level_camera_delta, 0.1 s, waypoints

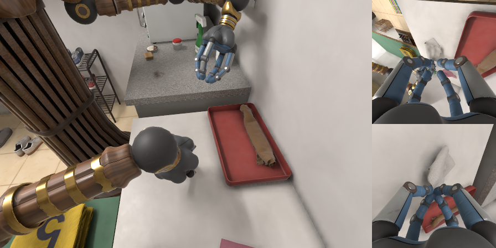R -40 507 299, 10 89 44, 71 -37 60, 5, tips 0 -14 175, 10 1 173, 0 11 173, -6 -2 171. L 58 360 569, -40 74 -54, 45 67 59, 29, tips 0 24 179, 24 0 179, 0 -24 179, -24 0 179. Base. Camera 1419, -4 74 68, 100 5 0

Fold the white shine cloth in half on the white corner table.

R499521480499500500495t500512493i484499489m500483489r513502491 L500500500500500500501t500500500i500500500m500500500r500500500 B500500500
